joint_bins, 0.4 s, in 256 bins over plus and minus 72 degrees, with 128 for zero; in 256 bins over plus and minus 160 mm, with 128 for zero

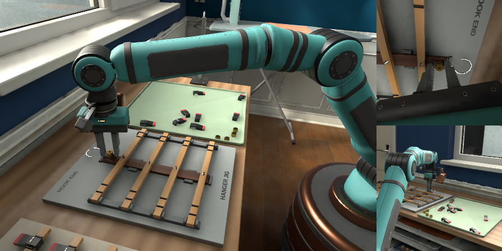R joints -17 39 57 0 84 97, 983 283 49, 0 1 -100, 98 17 0, 24. Base. Camera 738 764 467, 7 -83 -55, -99 -12 4

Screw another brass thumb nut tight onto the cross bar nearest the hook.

129 118 140 127 126 130 55 128 128 128
